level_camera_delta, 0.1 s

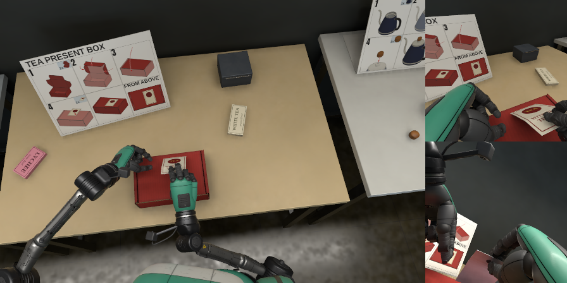R -121 942 309, -21 49 85, 3 -86 50, 0, tips 15 40 123, 25 49 125, 6 51 124, -10 43 56, -22 42 51. L -208 970 341, 57 82 6, 7 2 -100, 3, tips 15 -34 125, 16 -60 126, 6 -43 74, -10 -40 66, -22 -39 59. Base. Camera 1898, 0 92 39, 100 0 0

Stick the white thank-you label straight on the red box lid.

R501513496500500500501t503516494i496489495m500492495r500499500l501499501 L500501500500501500499t500500500i500500500m500500500r500500500l500500500
